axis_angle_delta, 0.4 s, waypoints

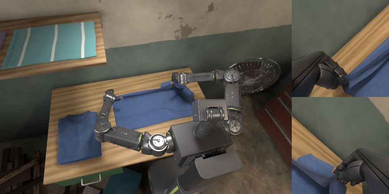R 603 -94 144, 14 -1 -99, 99 -4 14, 0, tips 11 36 105, 19 43 106, 1 43 106, -11 38 102, -24 40 92. L 626 397 63, 17 -1 -99, -98 4 -17, 0, tips 13 -34 105, 19 -44 106, 2 -40 106, -11 -38 102, -24 -40 92. Base. Camera -212 370 1202, 55 -16 -82, -26 -97 2

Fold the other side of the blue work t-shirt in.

right position: 0.0 0.0 0.0; thumb: 0.5 3.4 -1.8; index: -0.3 -1.9 -0.9; middle: 0.3 -0.9 -0.5; ring: 0.0 0.1 0.0; little: 0.0 0.0 0.0
left position: 3.3 -0.1 0.0; rotation: 0.46 -0.75 0.47 0.2; gripper: 0.0; thumb: 0.4 -3.1 -1.7; index: -0.3 2.1 -1.0; middle: 0.3 0.8 -0.5; ring: 0.0 0.0 0.0; little: 0.0 -0.1 0.0
base: -2.6 0.1 0.0
